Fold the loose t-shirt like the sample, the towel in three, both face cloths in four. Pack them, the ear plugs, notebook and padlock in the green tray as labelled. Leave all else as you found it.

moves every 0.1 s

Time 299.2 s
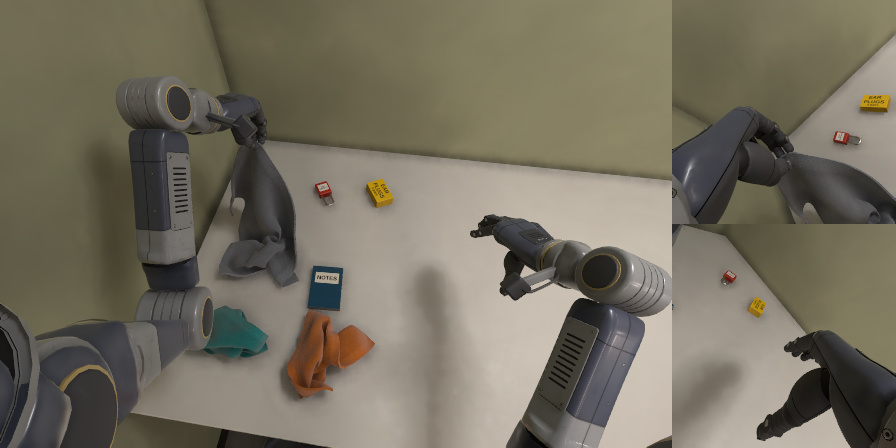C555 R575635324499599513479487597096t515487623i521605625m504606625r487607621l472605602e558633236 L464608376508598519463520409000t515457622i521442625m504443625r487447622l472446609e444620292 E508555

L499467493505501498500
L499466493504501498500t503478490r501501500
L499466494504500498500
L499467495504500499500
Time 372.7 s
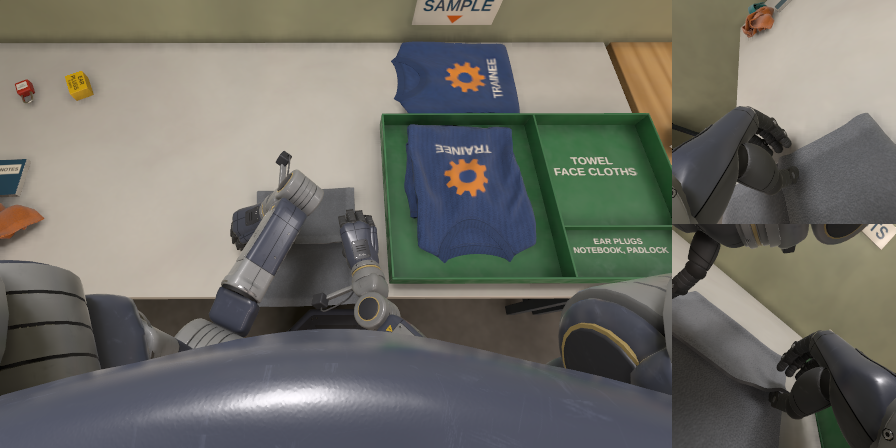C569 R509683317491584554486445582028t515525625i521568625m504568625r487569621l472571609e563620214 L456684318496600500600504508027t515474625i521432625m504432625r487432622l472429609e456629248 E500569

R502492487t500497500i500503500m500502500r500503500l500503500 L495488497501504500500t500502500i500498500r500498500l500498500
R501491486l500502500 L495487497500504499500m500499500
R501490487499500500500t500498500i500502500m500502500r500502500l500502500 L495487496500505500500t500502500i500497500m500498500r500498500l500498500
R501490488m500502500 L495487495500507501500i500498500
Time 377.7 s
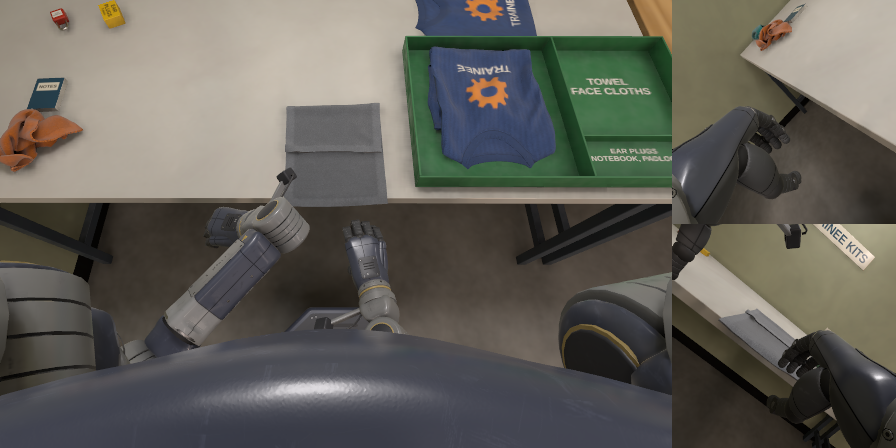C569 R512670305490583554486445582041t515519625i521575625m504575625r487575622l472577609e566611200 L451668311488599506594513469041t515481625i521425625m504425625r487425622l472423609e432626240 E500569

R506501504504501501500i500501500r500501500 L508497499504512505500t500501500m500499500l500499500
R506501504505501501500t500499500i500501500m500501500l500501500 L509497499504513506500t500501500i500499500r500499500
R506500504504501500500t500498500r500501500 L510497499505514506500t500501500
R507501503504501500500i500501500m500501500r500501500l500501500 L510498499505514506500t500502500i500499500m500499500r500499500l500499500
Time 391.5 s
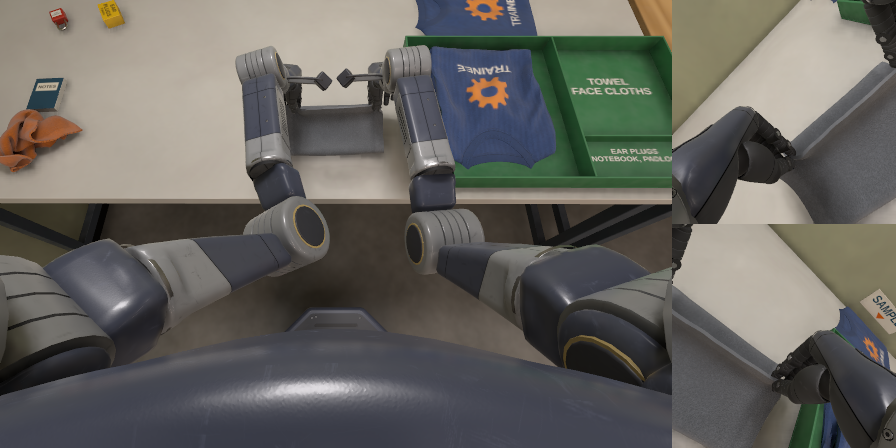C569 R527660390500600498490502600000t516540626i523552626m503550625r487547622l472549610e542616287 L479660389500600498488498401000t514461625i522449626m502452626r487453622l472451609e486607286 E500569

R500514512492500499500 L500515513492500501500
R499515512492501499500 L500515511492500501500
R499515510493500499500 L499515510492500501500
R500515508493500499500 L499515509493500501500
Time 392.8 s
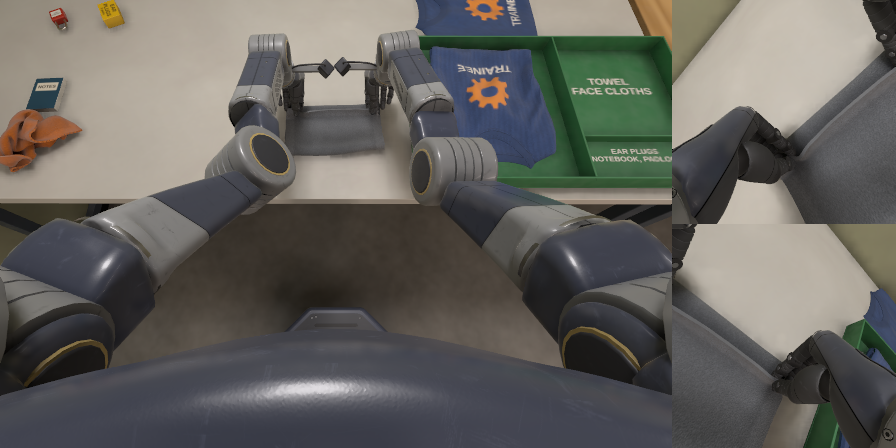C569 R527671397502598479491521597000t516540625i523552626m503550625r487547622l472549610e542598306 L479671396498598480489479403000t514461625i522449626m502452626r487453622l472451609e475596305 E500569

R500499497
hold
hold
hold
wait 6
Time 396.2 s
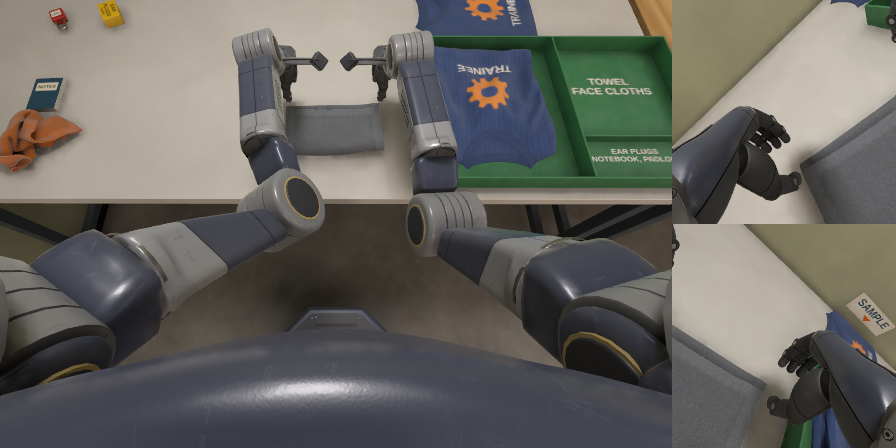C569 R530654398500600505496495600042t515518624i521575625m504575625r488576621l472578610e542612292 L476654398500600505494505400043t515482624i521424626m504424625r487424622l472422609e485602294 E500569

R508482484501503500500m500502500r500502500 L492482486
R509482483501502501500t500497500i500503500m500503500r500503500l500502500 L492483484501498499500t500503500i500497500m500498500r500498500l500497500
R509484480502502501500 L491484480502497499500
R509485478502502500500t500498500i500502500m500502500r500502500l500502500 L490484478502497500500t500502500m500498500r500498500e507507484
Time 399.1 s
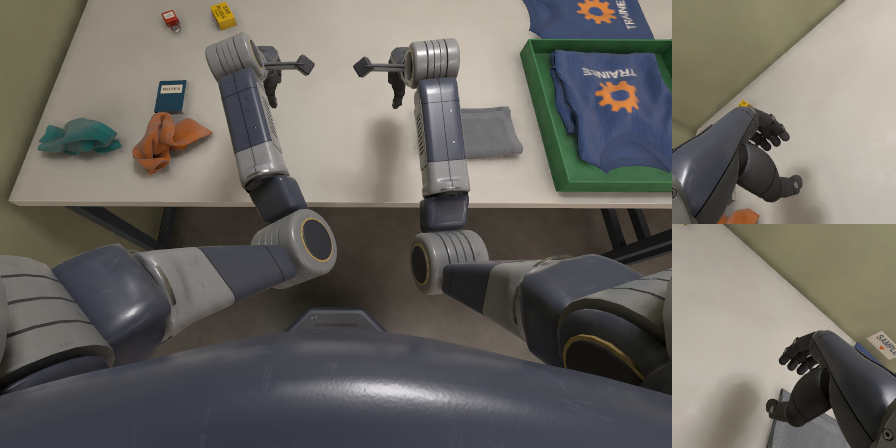C569 R537644385500600509501491600050t514515624i521579625m504579625r488579621l473582610e548620281 L470644386501600509499509400050t515486624i522421626m504421625r487420622l472418609e492609282 E500569

B501539500
B501531500
L503499499 B501521500
B500511500
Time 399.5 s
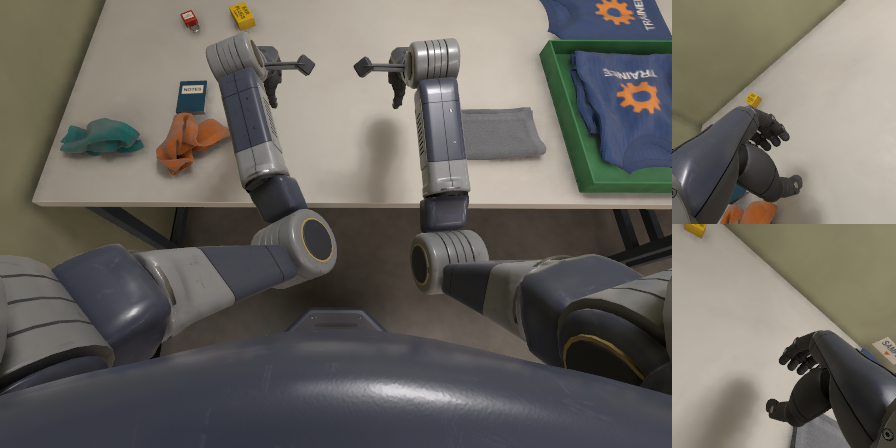C569 R537644385500600509501491600050t514515624i521579625m504579625r488579621l473582610e547620281 L471644386501600508499508400050t515486624i522421626m504421625r487420622l472418609e491609282 E500569

hold
hold
hold
hold
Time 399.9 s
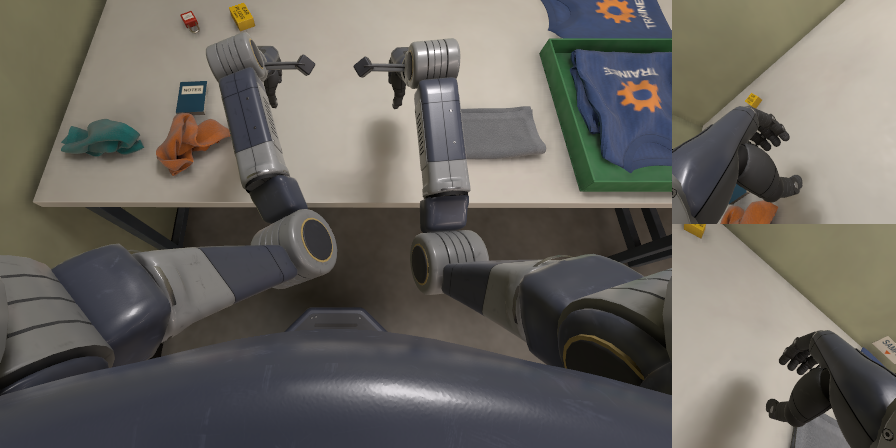C569 R536644385500600509501491600050t514515624i521579625m504579625r488579621l473582610e544620281 L470644386500600509499509400050t515486624i522421626m504421625r487420622l472418609e488609282 E500569

hold
hold
hold
hold
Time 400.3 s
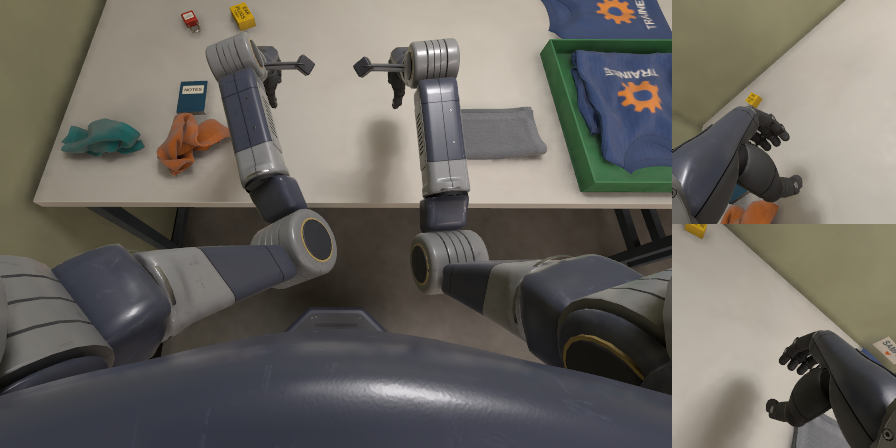C569 R537644385500600509501491600050t514515624i521579625m504579625r488579621l473582610e545620281 L470644386500600508499508400050t515486624i522421626m504421625r487420622l472418609e489609282 E500569

E501499
E516486
E541463
E563441
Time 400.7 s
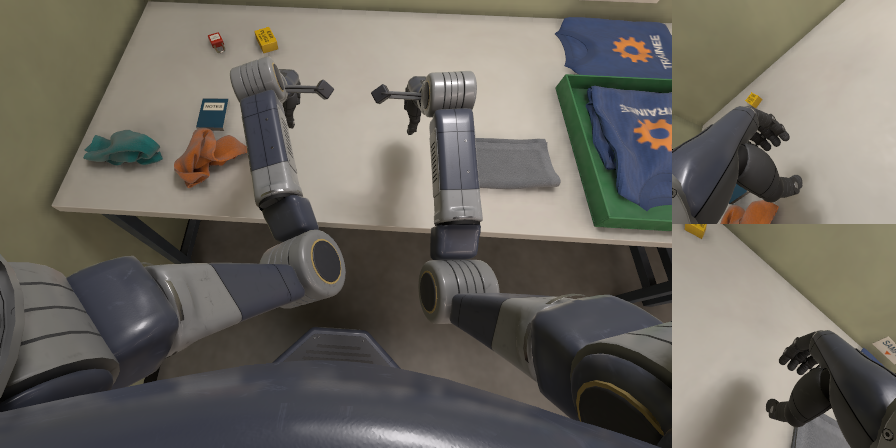C564 R551645379501600509511491599050t514515624i521579625m504579625r488579621l473582610e548622275 L485645387501600508489508401050t515486624i522421626m504421625r487420622l472418609e493610282 E506564

E568436
E551453
hold
hold
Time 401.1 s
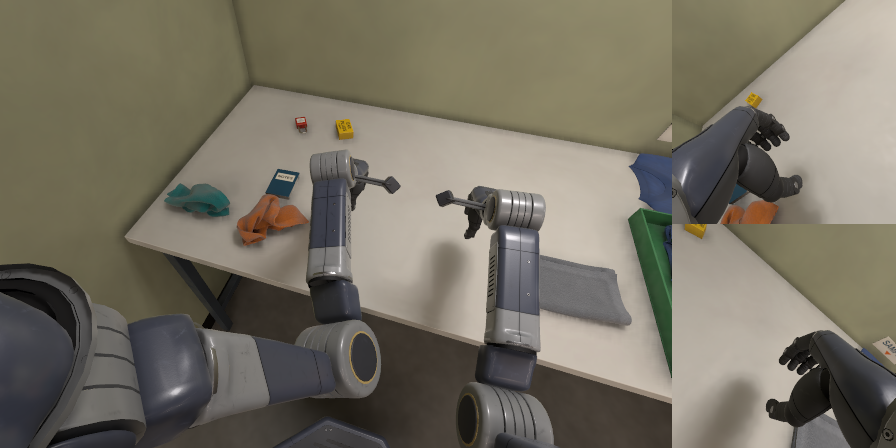C553 R580649363503600509531491595050t514515624i521579625m504579625r488579621l473582610e556625261 L517648384503600508469508405050t515486624i522421626m504421625r487420622l472418609e503613280 E518552

hold
hold
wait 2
R499497493501499500500 L493500492503499499500
R498495486503497499500 L486500484505498499500t500499500i499501500r500501500l500501500
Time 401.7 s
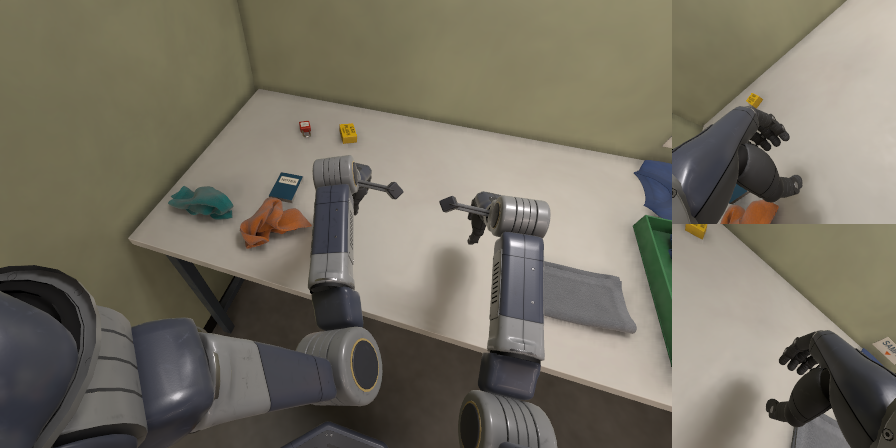C552 R581648361503600509531491594050t514515624i521579625m504579625r488579621l473582610e556625259 L517649383503599510469510406050t515486624i522421626m504421625r487420622l472418609e502615277 E518552

R497493478504496499500 L478500476508497498500m500501500
R495490473505495499500 L472501471511496497500r500502500l500501500
R495490471506494499500 L468502470512495497500t500495500i500503500m500502500l500501500
R495491473506494498500 L469502473511495497500t500498500i500501500m500502500r500502500l500502500e450524462
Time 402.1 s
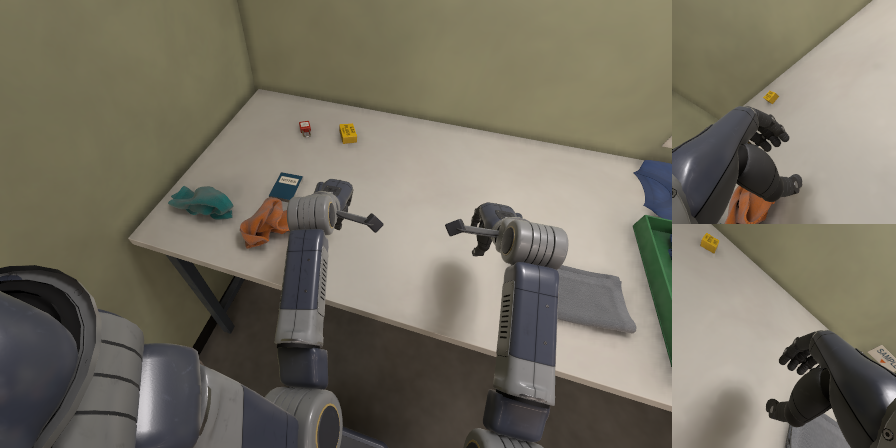C552 R579645351504598517524482596050t514515624i521579625m504579625r488579621l473582610e556630248 L506649372506597525475526407047t515484624i521423626m504422625r487422622l472420609e487627261 E518552

R496493479504495499500 L475502481509496498500t500495500i500503500
R496495485503496500500 L482503486506497499500t500501500i501500500
R497497487502497500500 L485500491505498499500t500501500e437510496
R497497487502498499500 L485497493506498498500t500501500m500501500e415505509
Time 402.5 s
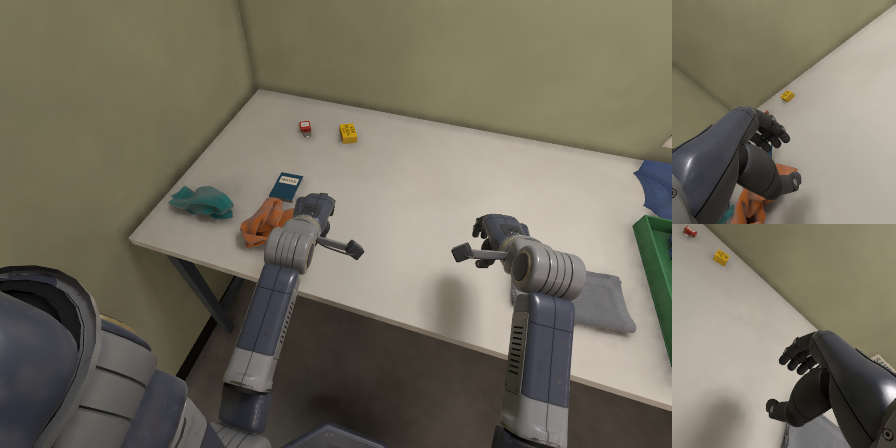C552 R578642344504597523517477596050t514515624i521579625m504579625r488579621l473582610e555632240 L497649367507593537480537409044t515482624i521424626m504423625r487423622l472421609e462633254 E518552

R495495483504496499500 L479501488507497498500e407493509
R492493478505494500500 L472507482509496498500i499500500e421484496
R493492475506493500500 L469509480511496498500i499501500r500501500l500501500
R493492473507493500500 L469511480512497498500
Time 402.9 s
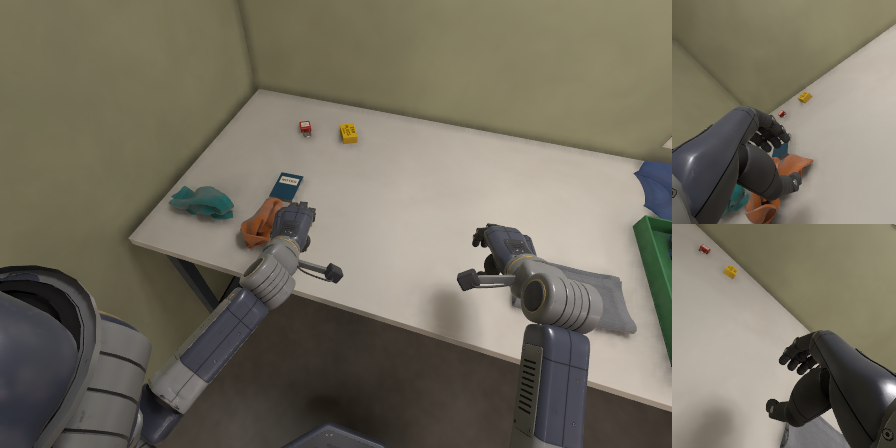C552 R575640336503595530510470595050t514515624i521579625m504579625r488580621l473582610e556634228 L486651361507586550486550415043t515482624i521424626m504424625r487423622l472421609e429628252 E518552

R494492474506493500500 L471513483512497498500t500499500m500501500r500501500
R494494478505493500500 L474514487511497498500
R495495480505494500500 L475514489510497498500i500501500m500501500r500501500l500501500e497492476
R495495479505494500500 L473516490509497499500e485489489
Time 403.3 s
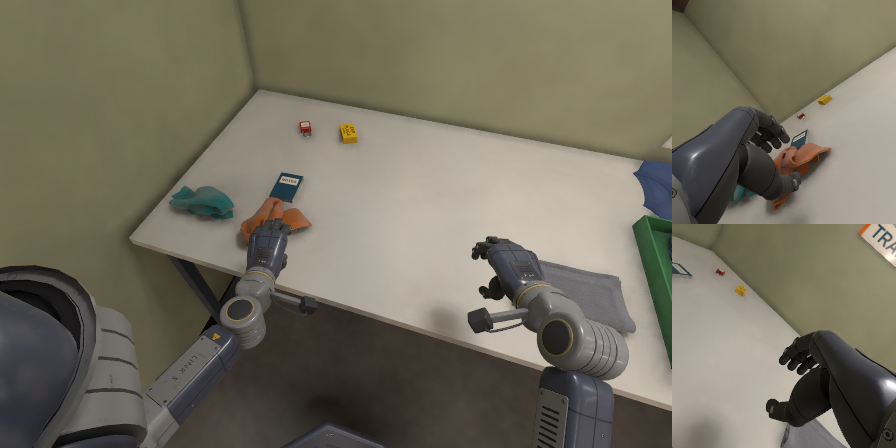C552 R572637326500592539500461592050t514515624i521579625m504579625r488580621l473582610e554633216 L473657356506576564491565424042t515482624i521425626m504425625r487424622l472422609e423623239 E518552

R493493478506493500500 L472516491510497499500e474486502
R493494480506494500500 L473514493511498498500e475487508
R495495483504495500500 L477511494510498498500e483491509
R497497488503496501500 L485508496506498499500
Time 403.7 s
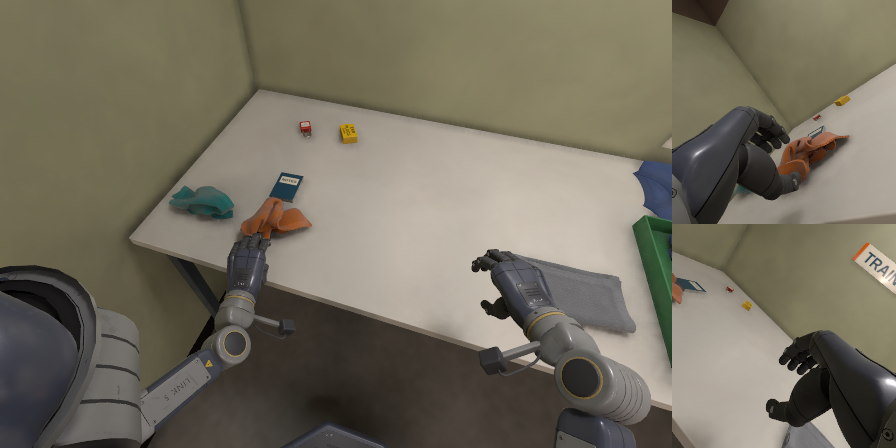C552 R569634318496589546492454588050t514515624i521579625m504579625r488580621l473582610e552630205 L462663354505566575495575434041t515481624i521425626m504425625r487425622l472423609e414617241 E518552

R499499494 L494504498
R501500498500500500500 L499500500501500500500
hold
hold
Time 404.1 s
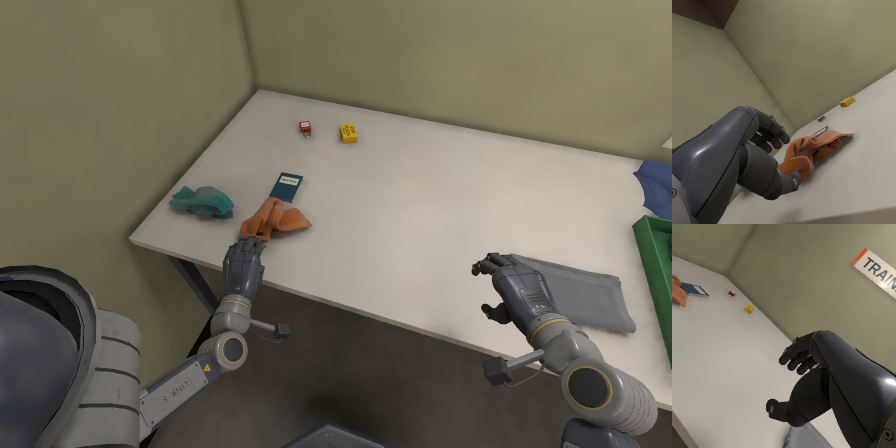C552 R569634317495588547490453588050t514515624i521579625m504579625r488580621l473582610e552630203 L460664353505564577496577436041t515481624i521425626m504425625r487425622l472423609e413617242 E518552

R494503502501498501500 L501495500497500500500
R488508506503496501500t501501500r500499500l500499500 L503489501493501501500i500499500m500499500r500499500l500499500
R482513510504494501500i500499501m500499500 L504482501490502501500
R478516512505492501500i500500501m501500500l500498500 L505477502488502501500t500501500i500498500
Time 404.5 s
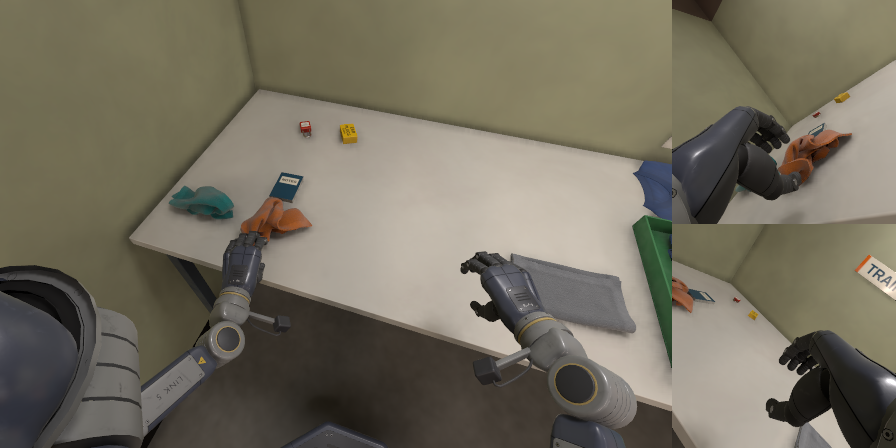C552 R564637320491587549486450585049t515515624i521579625m504579625r488579621l473581610e553630203 L461660354505571570494570429042t515481624i521425626m504425625r487424622l472422609e415617238 E518552

R479515511505492501500t500505500i500498500m500499500r500499500 L506477502490502501500m500499500r500499500l500499500e511504489
R483513510505494501500t500500501i500499500 L506479502492503501500
R483512510504494501500t500504500i500497500m500498500r500499500 L504483501492503501500t500502500m500499500r500499500l500499500
R480514512504493502500t500501500i500499500m500499500r500499500 L503481502490502501500
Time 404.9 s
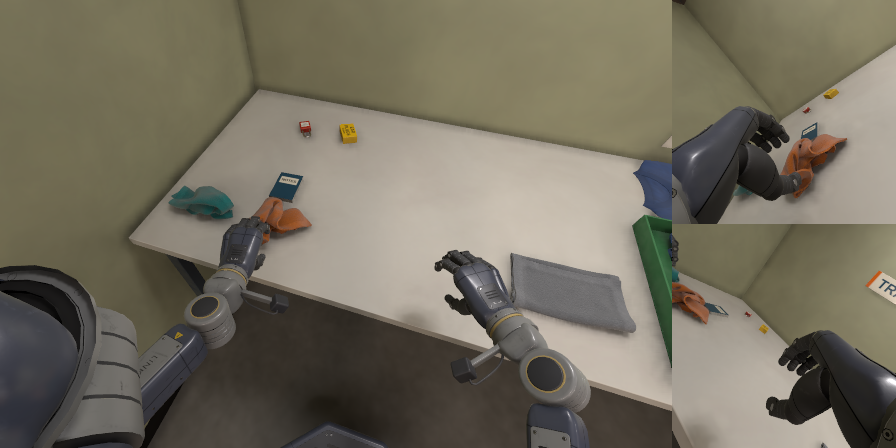C552 R555643325485583554478444580046t515517624i521577626m504578625r488578621l473580610e554630204 L463651355507580559490560420044t515482624i521423626m504424625r487423622l472421609e412616239 E518552

R477516514506492502500t500501500i500499500m500498500r500499500l500499500 L503478503488502501500i500499500m500499500r500499500l500499500
R477517515506492502500t500499500r500499500 L505476502489504501500
R477518516505492502500i500499500m500499500r500499500 L505475502491504501500m500499500r500499500l500499500
R477518516504493502500m500499500 L503475501493504501500
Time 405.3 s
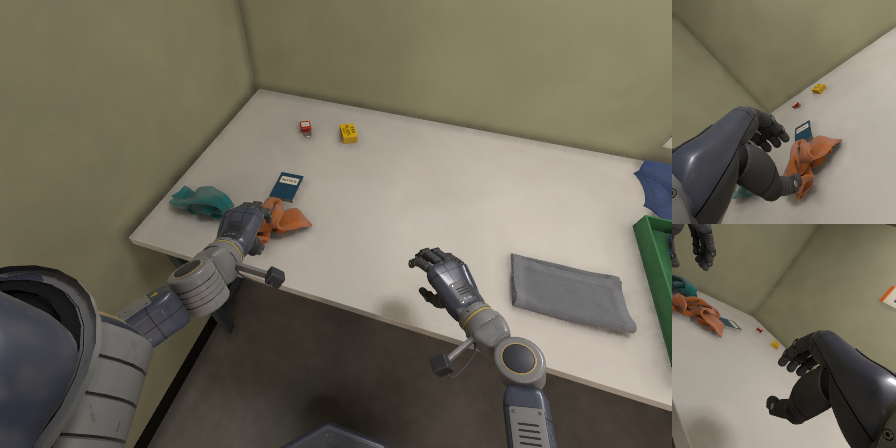C552 R545651333476578558470437572044t515518624i521576626m504576625r488577621l472579610e556632210 L465641356508589545485546412046t515484624i521423626m504423625r487422622l472420609e398605256 E518552

R477517516504493502500r500499500l500499500 L503475501495504501500t500501500i500499500m500499500r500499500l501499500
R477517517504494502500 L502475501496504501500e489482518
R477517517504494502500i500499500r500499500 L502476501496504501500m500499500r500499500l500499500e493486514
R477517517504493502500t500501500m500499500 L502476501496504501500e493486514
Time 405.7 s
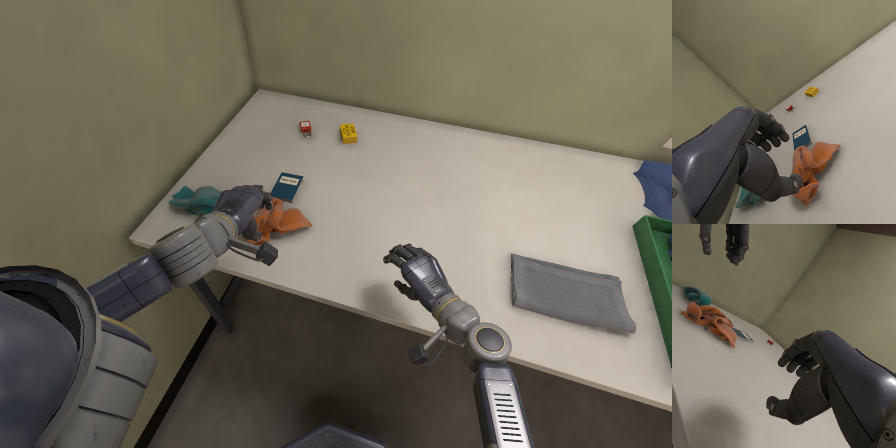C552 R534659341467574559466432565043t515518624i521576626m504576625r488576621l472578610e556633219 L466631356509592538479539410048t515484624i521422626m504422625r487421622l473419609e392596265 E518552

R478518518504493502500t500500501m501500500r500499500l500499500 L502475501496505501500t500501500i500499500r500499500l500499500e493486514
R479518518504494502500t500505500i500497500m500499500 L502475501496505501500e494486514
R479517518504494502500t500501500i500499500 L502476501496504501500e496487514
R482513515504495502500 L502480501497503501500e497490512
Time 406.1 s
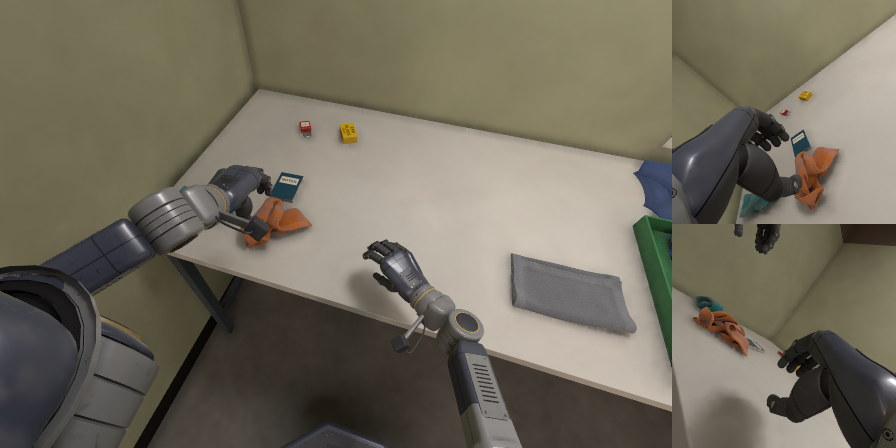C552 R524667349459569560462428557039t515521624i521573626m504575625r488575621l472577610e555633231 L466620357510595531472533410049t514485624i521421626m504421625r487421622l473418609e390590272 E518552

R488509510503496501500i500501500 L501485500498502500500e498492508
R494505504 L501491499499501500500e499496505
L501496498500501500500
hold
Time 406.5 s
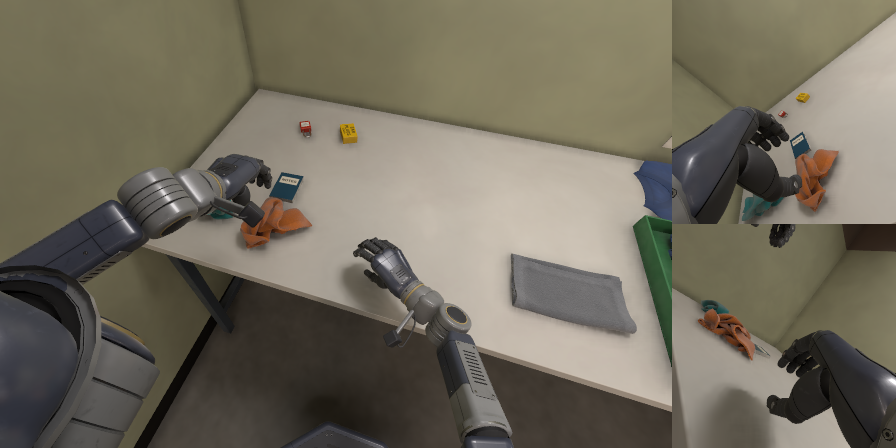C552 R520670352456567560460426554040t515519624i521574626m504575625r488575621l472577610e554633236 L467616357510595529469531410049t514485624i521421626m504421625r487421622l473418609e389588274 E518552

hold
hold
hold
R501500500 L501500499
hold
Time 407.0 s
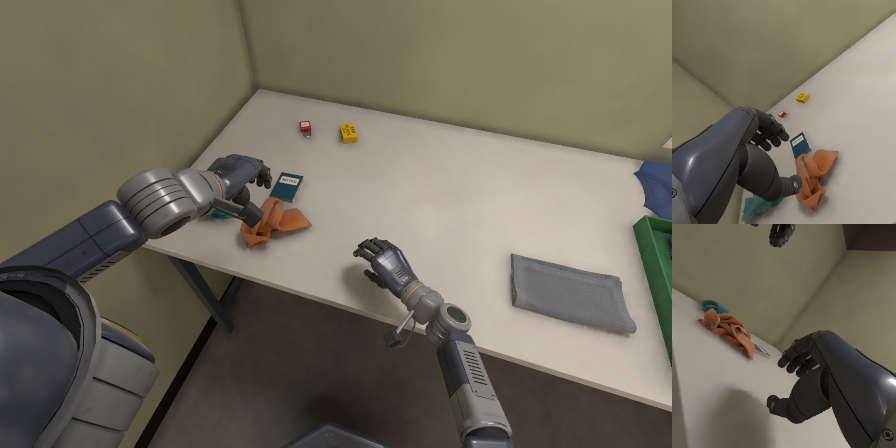C552 R520670353456567560460426554040t515519624i521574626m504575625r488575621l472577610e554633237 L467616357510595529469531410049t514485624i521421626m504421625r487421622l473418609e389588274 E518552

hold
hold
B501503500
B505512500
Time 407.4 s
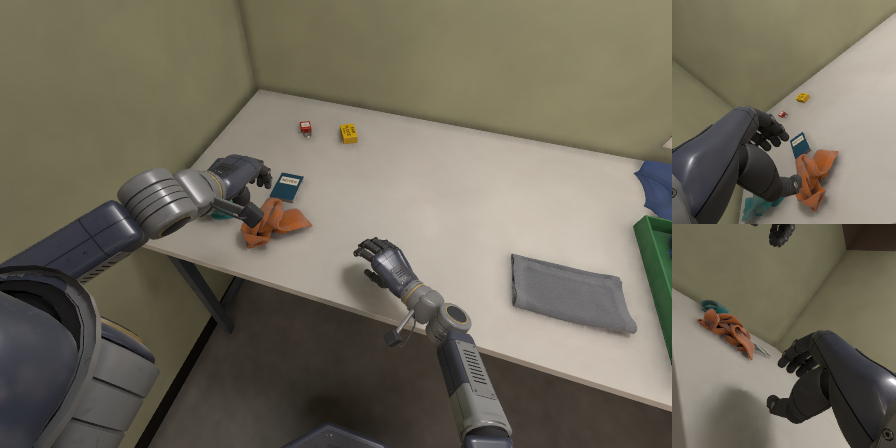C552 R520670353456567560460426554040t515519624i521574626m504575625r488575621l472577610e554633237 L466616357510595529469531410049t514485624i521421626m504421625r487421622l473418609e389588274 E518552

R500500499 B510524500
B516536500
B520546500
L496502503 B522552500
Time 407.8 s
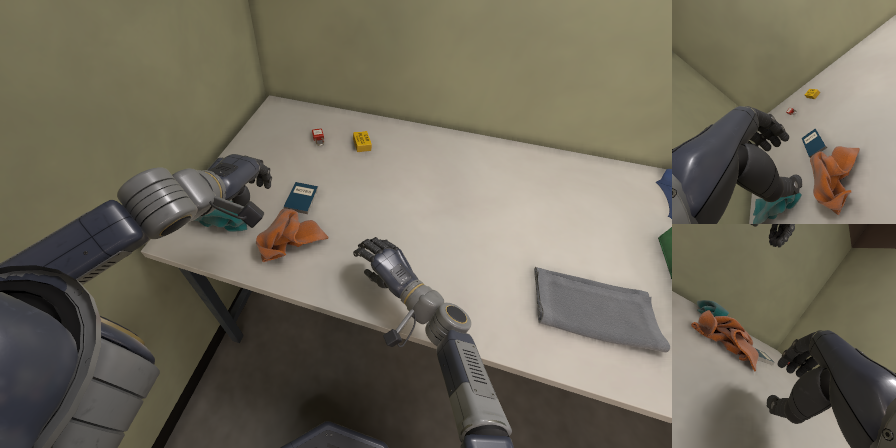C552 R520670353456567560460426554040t515519624i521574626m504575625r488575621l472577610e556633235 L466616358510595529469531410049t514485624i521421626m504421625r487421622l473418609e391588272 E518552

B521552499
B520548499
L503497495 B517541500
B513531500
